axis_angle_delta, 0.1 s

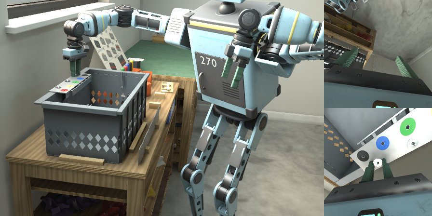R 524 -505 251, 0 0 -100, 95 31 0, 23. L 367 249 382, 16 -13 -98, 62 78 0, 110. Base. Camera 1344 902 703, -66 -66 -36, -72 69 5

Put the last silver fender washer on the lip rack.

right position: 0.0 0.0 0.0; rotation: -0.76 -0.65 -0.02 0.5; gripper: 3.4
left position: 0.0 0.0 0.0
base: 0.0 0.0 0.0
